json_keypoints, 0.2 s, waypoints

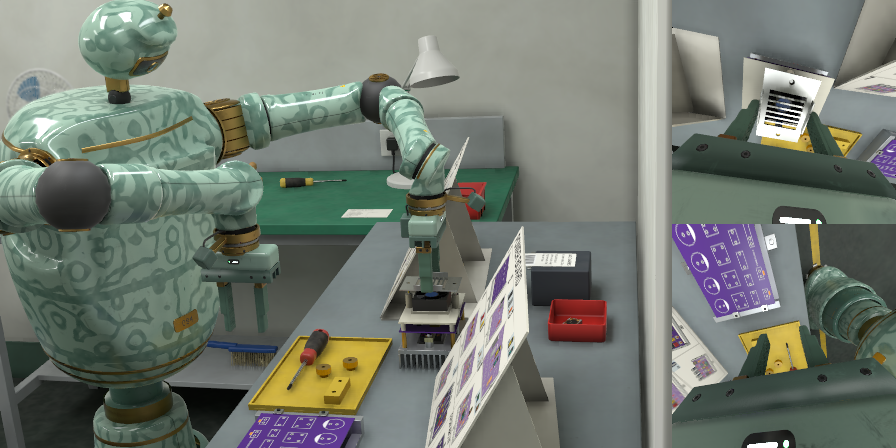R 360 -80 175, -1 -1 -100, -95 -32 1, 42. L 479 278 141, -2 1 -100, 34 -94 -1, 66. Base. Camera 1336 -1172 754, -56 78 -29, 82 56 -8
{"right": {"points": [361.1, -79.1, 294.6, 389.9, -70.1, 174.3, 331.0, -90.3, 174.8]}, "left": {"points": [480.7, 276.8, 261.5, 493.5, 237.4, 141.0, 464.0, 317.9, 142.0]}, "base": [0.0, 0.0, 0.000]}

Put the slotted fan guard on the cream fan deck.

{"right": {"points": [361.0, -79.1, 294.6, 389.8, -70.1, 174.4, 330.9, -90.2, 174.9]}, "left": {"points": [481.1, 276.8, 256.9, 492.2, 242.3, 136.5, 466.3, 313.3, 137.5]}, "base": [0.1, -0.2, 0.000]}
